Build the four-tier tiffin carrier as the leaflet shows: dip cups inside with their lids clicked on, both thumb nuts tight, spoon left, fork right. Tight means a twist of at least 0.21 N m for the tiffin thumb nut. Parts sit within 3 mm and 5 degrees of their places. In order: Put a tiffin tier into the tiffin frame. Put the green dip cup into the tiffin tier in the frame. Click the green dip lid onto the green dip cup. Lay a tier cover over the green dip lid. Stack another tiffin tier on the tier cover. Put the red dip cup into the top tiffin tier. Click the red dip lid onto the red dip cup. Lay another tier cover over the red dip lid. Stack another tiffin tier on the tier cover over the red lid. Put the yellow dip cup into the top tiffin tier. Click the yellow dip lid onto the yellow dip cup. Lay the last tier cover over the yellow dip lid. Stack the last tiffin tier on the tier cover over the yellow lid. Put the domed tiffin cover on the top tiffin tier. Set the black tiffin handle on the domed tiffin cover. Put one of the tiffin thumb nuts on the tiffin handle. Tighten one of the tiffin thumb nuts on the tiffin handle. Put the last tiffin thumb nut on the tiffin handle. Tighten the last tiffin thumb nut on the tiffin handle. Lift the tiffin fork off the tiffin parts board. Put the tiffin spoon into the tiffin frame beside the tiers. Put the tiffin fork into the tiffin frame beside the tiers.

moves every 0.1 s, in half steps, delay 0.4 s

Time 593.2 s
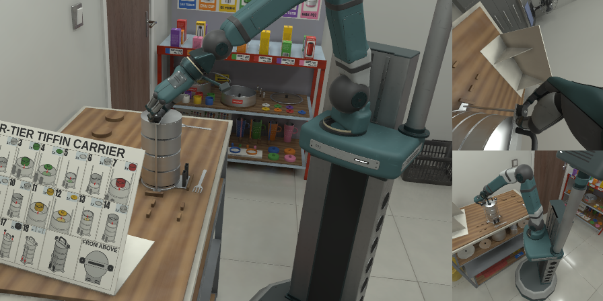C527 R458618533468590528432498427011t514528624i516564625m507544569e566528566

R499500512444580486500t507518495i502482494m500500497
R501502513446574495500m500500497
R504502511449564501500t505514497i502486496m500501499
R505502507467540503500t501505499i500495499m500500501
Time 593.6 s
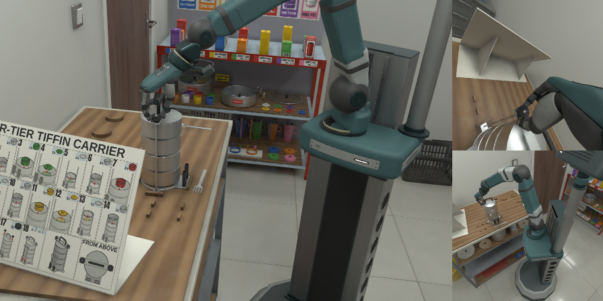C527 R458618533499600498403499475011t512528624i516564625m507544566e562529566

R501500504t499498500i499501500
R500500502t499496500i500502500
Rt499495500i500504500
hold
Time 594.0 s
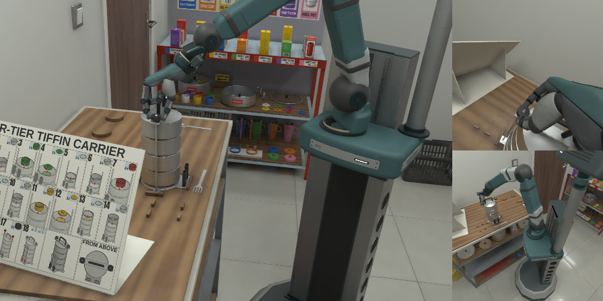C527 R458618534494594467402500517011t514529624i516564626m507544563e565528568

Rt500498500m500500501
Rt501499500m500499505
R498500500504496499500t502500500m500500506
R497498495521474498500i499501499m499500506
